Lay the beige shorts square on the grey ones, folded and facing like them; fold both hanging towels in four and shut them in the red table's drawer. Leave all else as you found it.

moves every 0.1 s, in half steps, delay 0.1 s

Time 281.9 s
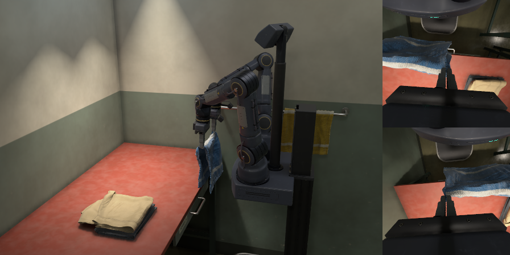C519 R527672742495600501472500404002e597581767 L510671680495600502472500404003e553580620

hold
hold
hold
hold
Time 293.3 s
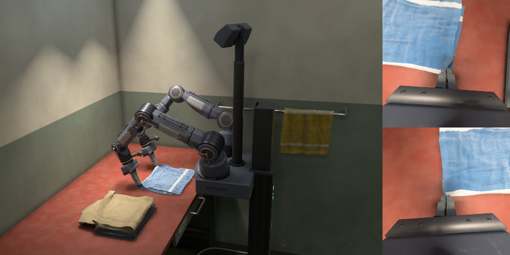C519 R442733767545588487473500404002e476632784 L424733704545588487472500404003e444630674

R482504506493500472500 L480504505493500472500
R480504505493500472500 L478506506493500472500
R481504504493500476500 L481508504493500476500
R486502504494500482500 L488508503495500484500
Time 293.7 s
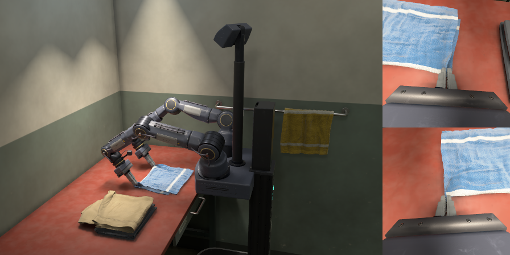C519 R437735768561577482472500404002e469650780 L419734705562576482472500404003e441649680

L494506501497500495500
hold
hold
hold
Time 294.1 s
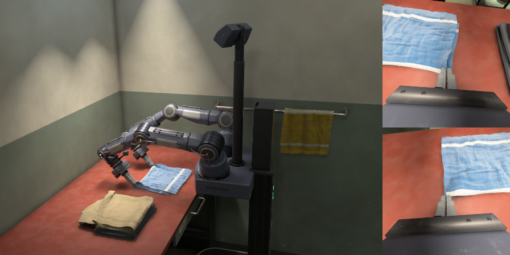C519 R436735768564574481472500404002e469655778 L419734706565574481472500404003e441654682

R502496503500500500510 L500502496501500502510
R501496506500500500514 L498500492501500502514
R502494508 L497498490
R504494507500500500517 L498496489499500503523
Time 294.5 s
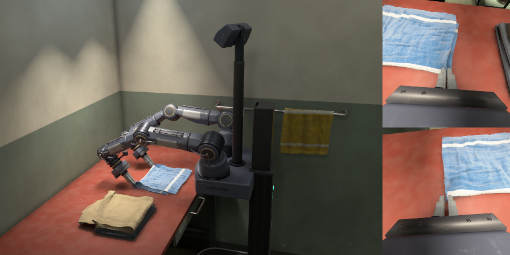C519 R436734769564574481472500404016e469655779 L418733705565574482473501404003e441654681

R505494509 L498496489
R503494510500500500509 L497494490499500503519
R503494510 L497494490
R503494510 L498494489
